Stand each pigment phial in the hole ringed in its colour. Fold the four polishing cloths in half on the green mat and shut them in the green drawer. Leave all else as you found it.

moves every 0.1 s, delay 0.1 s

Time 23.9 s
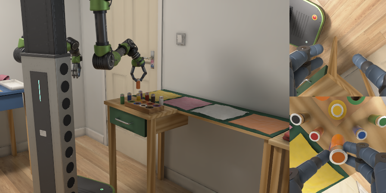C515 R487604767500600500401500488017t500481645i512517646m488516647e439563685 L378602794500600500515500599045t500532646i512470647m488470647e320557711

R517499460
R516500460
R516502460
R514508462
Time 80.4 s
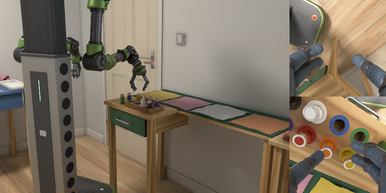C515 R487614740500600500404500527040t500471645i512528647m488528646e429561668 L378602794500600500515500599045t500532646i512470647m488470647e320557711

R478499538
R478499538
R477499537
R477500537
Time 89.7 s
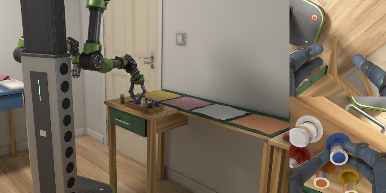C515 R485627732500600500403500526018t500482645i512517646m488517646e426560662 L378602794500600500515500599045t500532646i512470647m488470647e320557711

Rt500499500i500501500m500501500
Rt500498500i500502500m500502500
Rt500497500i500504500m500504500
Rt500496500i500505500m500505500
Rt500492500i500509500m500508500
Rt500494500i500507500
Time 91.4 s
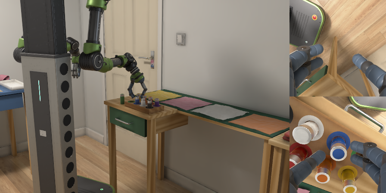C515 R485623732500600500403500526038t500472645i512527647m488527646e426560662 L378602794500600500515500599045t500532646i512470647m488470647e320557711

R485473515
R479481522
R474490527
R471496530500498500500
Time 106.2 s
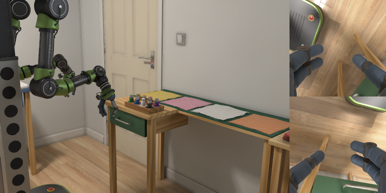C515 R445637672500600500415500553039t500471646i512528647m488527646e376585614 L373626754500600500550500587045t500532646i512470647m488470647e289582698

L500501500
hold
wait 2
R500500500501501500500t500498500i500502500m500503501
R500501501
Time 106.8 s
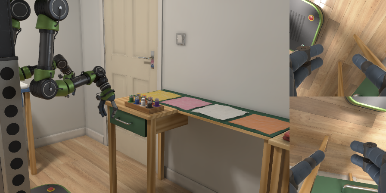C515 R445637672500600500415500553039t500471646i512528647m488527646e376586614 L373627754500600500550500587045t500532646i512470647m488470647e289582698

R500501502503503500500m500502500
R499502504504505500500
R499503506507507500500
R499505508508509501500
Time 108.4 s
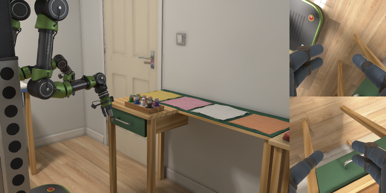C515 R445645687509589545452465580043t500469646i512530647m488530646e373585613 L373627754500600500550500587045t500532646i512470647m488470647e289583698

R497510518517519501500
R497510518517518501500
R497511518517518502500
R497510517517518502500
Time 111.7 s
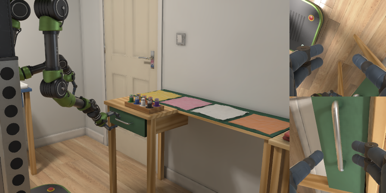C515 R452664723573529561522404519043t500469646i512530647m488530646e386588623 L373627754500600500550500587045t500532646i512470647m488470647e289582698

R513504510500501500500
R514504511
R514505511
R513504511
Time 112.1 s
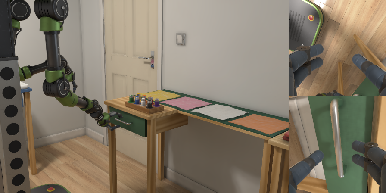C515 R456665726574529561522404519043t500469646i512530647m488530646e388588628 L373627754500600500550500587045t500532646i512470647m488470647e289582698

R511504509
R509503508
hold
hold
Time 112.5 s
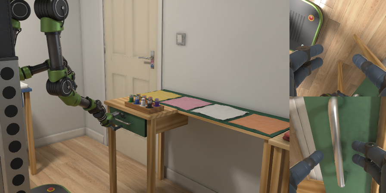C515 R460667729574529561523404519043t500469646i512530647m488530646e390588633 L373627754500600500550500587045t500532646i512470647m488470647e289582698

hold
hold
Rt500505500i500495500m500495500
hold
Rt500505500i500495500
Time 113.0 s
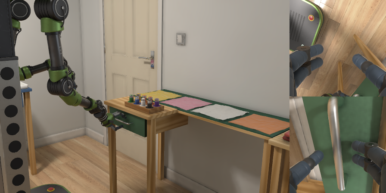C515 R461667730574529561523404519042t500470646i512529647m488529646e391587634 L373627754500600500550500587045t500532646i512470647m488470647e289582698

Rt500505500i500495500m500495500
Rt500505500i500495500m500496500
R500499499t500505500i500495500m500496500
Rt500505500i500495500m500496500
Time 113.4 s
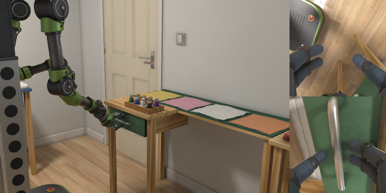C515 R461667730574529561523404519030t500476646i512523647m488523646e391587634 L373627754500600500550500587045t500532646i512470647m488470647e289583698

Rt500505500i500495500m500496500
Rt500505500i500495500m500496500
Rt500505500i500495500m500496500
Rt500505500i500494500m500496500
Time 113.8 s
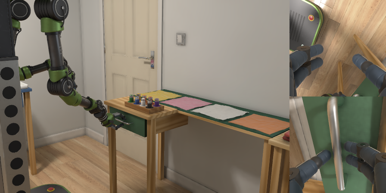C515 R461667730574529561523404519019t500482646i512517647m488519646e391587634 L373627754500600500550500587045t500532646i512470647m488470647e289583698

Rt500505500i500494500m500496500
Rt500505500i500494500m500496500
Rt500505500i500494500m500496500
Rt500505500i500494500m500496500
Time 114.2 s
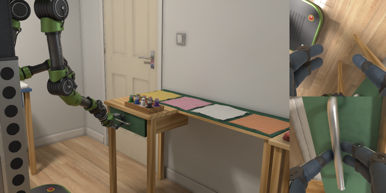C515 R461667730574529561523404519008t500488646i512511647m488514646e391587634 L373627754500600500550500587045t500532646i512470647m488470647e289582698

Rt500505500i500495500m500496500
Rt500501499m500495500
Rt500500499i500499499
Rm500495500
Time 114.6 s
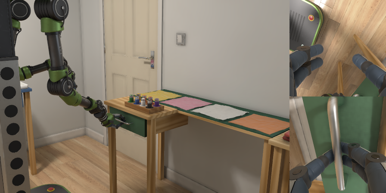C515 R461667730574529561523404519000t500491646i512506648m488510646e391587634 L373627754500600500550500587045t500532646i512470647m488470647e289583698

Rt500501500i500498499m500500499
Rt500513494i500489495m500492496
Rt500524486i500480490m500484491
Rt500530479i500474485m500477487
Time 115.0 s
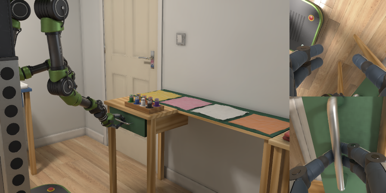C515 R461667730574529561523404519000t500493645i512505646m488507646e391587635 L373627754500600500550500587045t500532646i512470647m488470647e289583698

Rt500528481i500476486
Rt500526483m500481489
R496497497t500524484m500483490
hold
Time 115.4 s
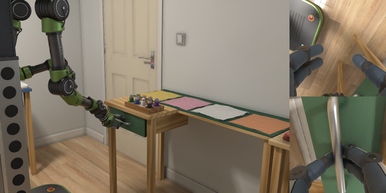C515 R462667731574529561523404519000t500497642i512500645m488502644e391587635 L373627754500600500550500587045t500532646i512470647m488470647e289582698

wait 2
R496497497t500525484
R495497496
R493497495
R491497492
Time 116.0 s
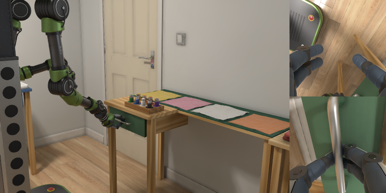C515 R461667731574529561523404519000t500497642i512500645m488502644e391587635 L373627754500600500550500587045t500532646i512470647m488470647e289582698

R488497490
R485497487
R482497485t500525483
R480497484
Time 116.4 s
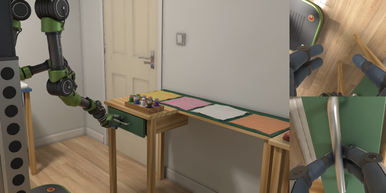C515 R459667729574529561523404519000t500497642i512500645m488502644e390588633 L373627754500600500550500587045t500532646i512470647m488470647e289582698

R479497483m500483490
R478497483
R478497482
R478497482
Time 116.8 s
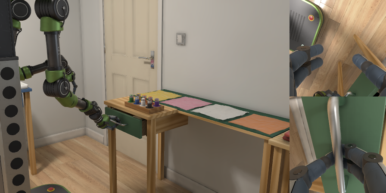C515 R454667724574530560523404519000t500497642i512500645m488502644e387588628 L373627754500600500550500587045t500532646i512470647m488470647e289582698

R478497482
R478497482
R478497482
R478497482
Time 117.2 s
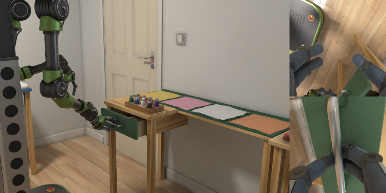C515 R448667719574529560523404519000t500497642i512500645m488502644e385587622 L373627754500600500550500587045t500532646i512470647m488470647e289582698

R478497482
R478497482
R478497482
R477497482
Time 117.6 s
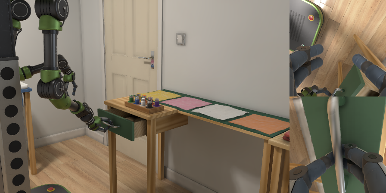C515 R442667715574529560523404519000t500497642i512500645m488502644e384587616 L373627754500600500550500587045t500532646i512470647m488470647e289582698

R477497482
R478497482
R478497483
R478497483
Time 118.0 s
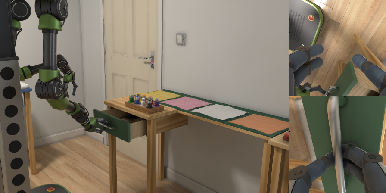C515 R437667710574530560523404519000t500497642i512500645m488502644e384586610 L373627754500600500550500587045t500532646i512470647m488470647e289582698

R478497483
R478497483
R479497483
R479497484
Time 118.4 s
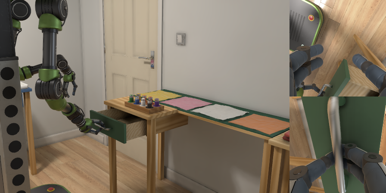C515 R431667705574529560523404519000t500497642i512500645m488502644e385585605 L373627754500600500550500587045t500532646i512470647m488470647e289582698

R481497486
R484497488
R487497490
R490497493
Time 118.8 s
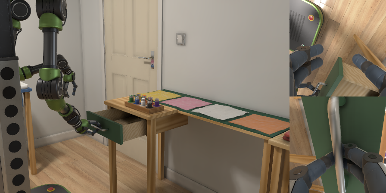C515 R426667701574529560523404519000t500497642i512500645m488502644e387584601 L373627754500600500550500587045t500532646i512470647m488470647e289582698

R492497495
hold
hold
hold
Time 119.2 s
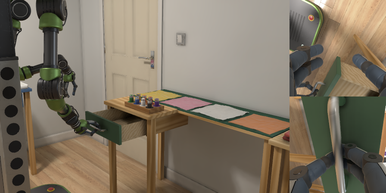C515 R425667700574529560523404519000t500497642i512500645m488502644e388583600 L373627754500600500550500587045t500532646i512470647m488470647e289582698

R495497498
R494497496
R492497495
R491497494
R490497493
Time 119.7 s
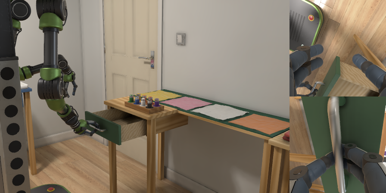C515 R424667700574529560523404519000t500497642i512500645m488502644e388583600 L373627754500600500550500587045t500532646i512470647m488470647e289582698

R490497493
R490497493
R490497493
R490497493
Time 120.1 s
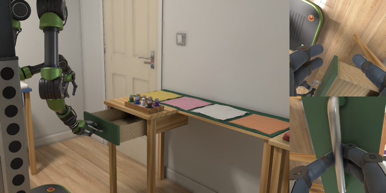C515 R423667698574529560523404519000t500497642i512500645m488502644e390583599 L373627754500600500550500587045t500532646i512470647m488470647e289582698

R490497493
R490497493
R490497493
R490497493
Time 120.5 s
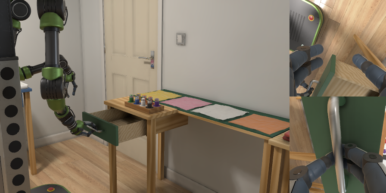C515 R421667696574529560523404519000t500497642i512500645m488502644e392582598 L373627754500600500550500587045t500532646i512470647m488470647e289582698

R490497493
R490497493
R490497493
R490497493
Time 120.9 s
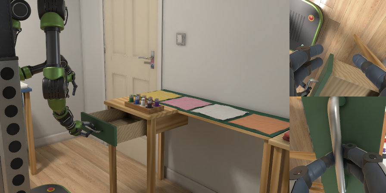C515 R419667695574529560523404519000t500497642i512500645m488502644e394582597 L373627754500600500550500587045t500532646i512470647m488470647e289582698

R490497493
R490497493
R490497494
R491497494
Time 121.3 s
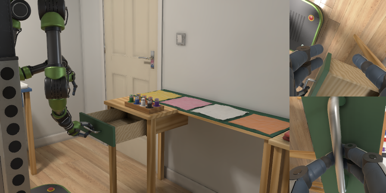C515 R417667693574529560522404519000t500497642i512500645m488502644e396582596 L373627754500600500550500587045t500532646i512470647m488470647e289582698

R492497495
hold
hold
hold
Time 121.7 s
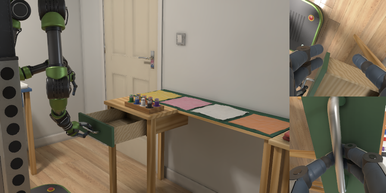C515 R415667692574529560522404519000t500497642i512500645m488502644e398581596 L373627754500600500550500587045t500532646i512470647m488470647e289582698

hold
R499499500
hold
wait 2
R499499500
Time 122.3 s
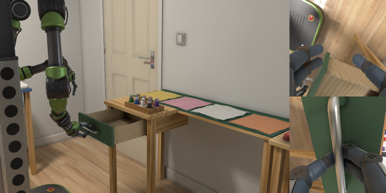C515 R416668692574529561522404519000t500498642i512500645m488501643e397582596 L373627754500600500550500587045t500532646i512470647m488470647e289582698

hold
R499499499t500523484
Rt500522484i500481488
Rm500484490
R499499500t500521484i500482488
Rm500485491
Rt500520485i500483489m500486491
R499499499
Rt500508494i500496496m500495497
Rt500493502i500508502m500506503
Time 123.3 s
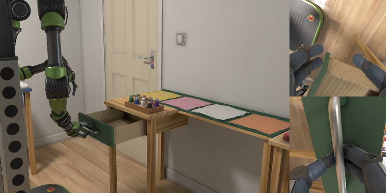C515 R416668692574529561522404519000t500499641i512499644m488501643e397582597 L373627754500600500550500587045t500532646i512470647m488470647e289582698

Rt500482503i500518503m500515504
Rt500474504i500525504m500524504
Rt500474503i500526503m500525503
Rt500484502i500517501m500517501
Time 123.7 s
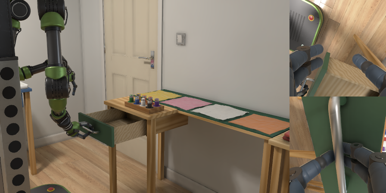C515 R416668692574529561522404519011t500484643i512513646m488513646e397582596 L373627754500600500550500587045t500532646i512470647m488470647e289582698

Rt500493501
Rt500499500
R498498499i500502499m500501499
R493496496t500501500i500501499m500500499
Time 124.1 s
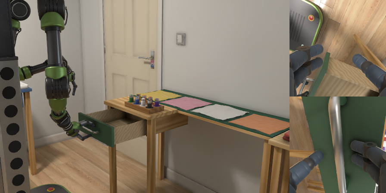C515 R416668692574529561522404519042t500469645i512528647m488529647e397582596 L373627754500600500550500587045t500532646i512470647m488470647e289582698

R489493493
R486493490i500499500
R485493488
R485493488t500501500m500499500
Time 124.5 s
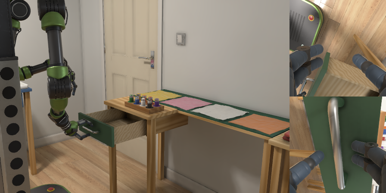C515 R413666690574529561522404519042t500470645i512529646m488529646e400581596 L373627754500600500550500587045t500532646i512470647m488470647e289582698

R486494489
R488495490
R490496492
hold
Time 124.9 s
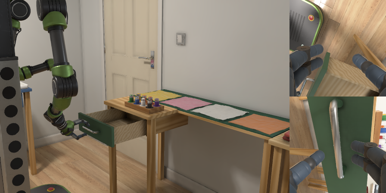C515 R409664687574529561523404519040t500471645i512528647m488528646e407580597 L373627754500600500550500587045t500532646i512470647m488470647e289582698

hold
R499499499
hold
hold
R501500500t500495500i500505500m500505500 L500500500t500502500i500497500m500497500
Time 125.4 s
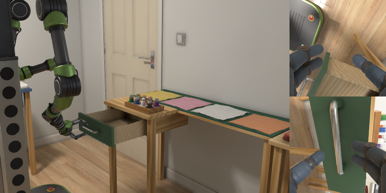C515 R407664686574529561522404519040t500471645i512528647m488528646e409580597 L373627754500600500550500587045t500532646i512470647m488470647e289582698

R503500501501499500500 L502499501
R503497501 L503499501t500502500
R502494500i500502500 L504498502i500499500m500499500
R500490500 L506497502500501500500
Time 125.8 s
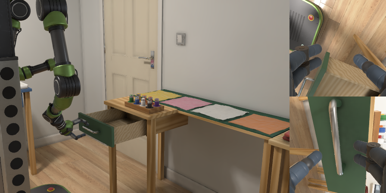C515 R408663686574529561522404518049t500466645i512533647m488532646e409580597 L374627754500600500550500587049t500534646i512467647m488467647e290583698

R500486500 L508496503
R500483500499500500500 L510495503
R500479500498499499500 L511494504500501500500
R499476500494498495500 L512493505500502500500
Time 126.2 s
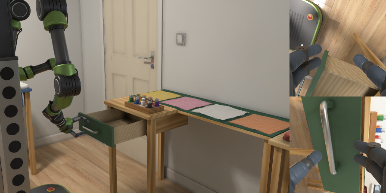C515 R408659686573529561523404519050t500466645i512533647m488533646e409579595 L376626755500600500550500586049t500534646i512467647m488467647e292584700

R499473500489496491500 L514493506
R499471500485494488500 L516492506500502500500
R500468500483493486500 L517492507500502500500
R500466500483493486500 L518491507500502500500
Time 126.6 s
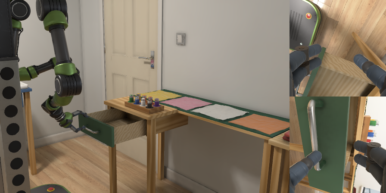C515 R408651686573530561513406530050t500466645i512533647m488533646e411578593 L381623757500600500552500585049t500534646i512467647m488467647e296585702

R500464500483494485500 L520491507500502500500
R500463500483494485500 L520490507500503500500
R500463500483494485500 L521490508
R502463502483493485500 L520490508500503499500
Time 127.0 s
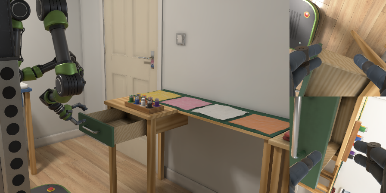C515 R408640686573530561495412548050t500466645i512533647m488533646e412577593 L387621759499600500554500584049t500534646i512467647m488467647e303586706

R504463503483493486500 L520490508
R507464506483493486500 L520490508500502500500
R511465508482494487500 L521490508500502500500
R516468511480493490500 L521491508500503500500
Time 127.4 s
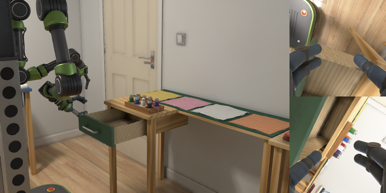C515 R410628687573530562479425562050t500466645i512533647m488533646e411578593 L394618762500600500556500583049t500534646i512467647m488467647e310587709

R520471514478493492500 L521491508
R523475516477492494500 L520491508500503500500
R525479518476491495500 L520491508
R527482519476490496500 L521491508500503499500
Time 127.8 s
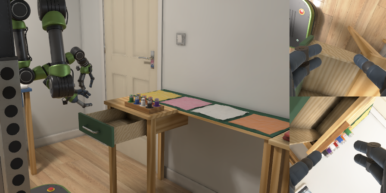C515 R416620692571539559467444576050t500466645i512533647m488533646e404579592 L401615765499600500559501581049t500534646i512467647m488467647e317588713

R528484520476490496500 L521492508
R529486520476489496500 L521493508500503500500
R529486520476488496500 L521493508
R530487520477487496500 L522494508500502500500
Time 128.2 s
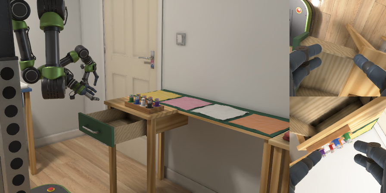C515 R425615698566551555456466583050t500466645i512533647m488533646e393582596 L407613767500600500561501579049t500534646i512467647m488467647e324587717

R530486520477487497500 L522494508500502499500
R529487520478486497500 L522494509500503499500
R529488521478486497500 L522494509
R528489521478485498500 L521495509501503500500
